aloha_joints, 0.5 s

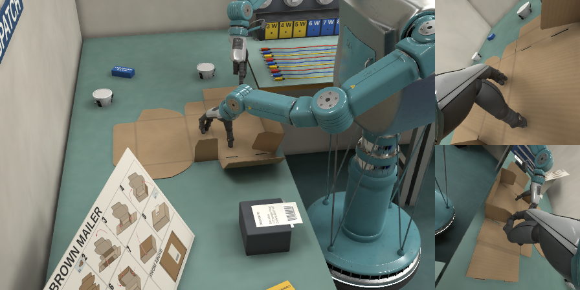R joints 58 74 -66 114 91 -52 -33, 414 -286 849, -3 -8 -100, 42 90 -9, 0, tips 33 78 94, 29 110 121, 6 40 64. L joints 70 8 -82 63 68 -42 -9, 558 -55 776, 2 -2 -100, -48 87 -3, 96, tips 15 9 123, 21 -106 124, 4 -102 126. Torso joints 271. Base. Camera 915 1273 1753, -21 -78 -59, -96 27 -1
[1.222, 0.146, -1.428, 1.105, 1.184, -0.733, -0.150, 1.00, 0.015, 0.009, 0.123, 0.021, -0.106, 0.124, 0.004, -0.102, 0.126, 1.008, 1.297, -1.152, 1.998, 1.584, -0.902, -0.574, 0.00, 0.033, 0.078, 0.094, 0.029, 0.110, 0.121, 0.006, 0.040, 0.064, 0.271, 0.000, 0.000, 0.000]

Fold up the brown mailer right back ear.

[1.211, 0.125, -1.437, 1.054, 1.205, -0.740, -0.185, 1.00, 0.016, 0.006, 0.123, 0.022, -0.105, 0.125, 0.004, -0.111, 0.125, 1.157, 1.166, -1.118, 1.575, 1.717, -1.051, -0.720, 0.00, 0.033, 0.078, 0.095, 0.029, 0.110, 0.121, 0.006, 0.040, 0.064, 0.270, 0.000, 0.000, 0.000]
